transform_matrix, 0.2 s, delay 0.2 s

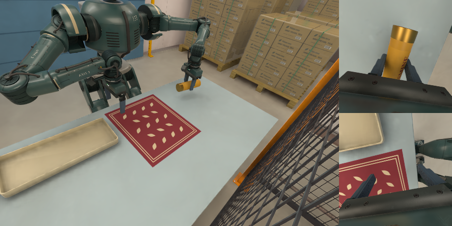R 298 -168 66, -1 -1 -100, -100 0 1, 110. L 379 253 63, -1 0 -100, -99 17 0, 46. Base. Camera 861 -456 570, -48 58 -65, 68 72 14
right matrix: 0.002 -1.000 -0.006 0.298 -1.000 -0.002 -0.005 -0.168 0.005 0.006 -1.000 0.066; gripper: 0.110
left matrix: -0.167 -0.986 -0.005 0.379 -0.986 0.167 -0.005 0.253 0.006 0.004 -1.000 0.063; gripper: 0.046
base: 0.000 0.000 0.000

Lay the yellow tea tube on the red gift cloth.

right matrix: 0.000 -1.000 -0.008 0.298 -1.000 0.000 -0.004 -0.168 0.004 0.008 -1.000 0.066
left matrix: -0.106 -0.994 -0.007 0.398 -0.994 0.106 -0.002 0.155 0.003 0.006 -1.000 0.066; gripper: 0.043
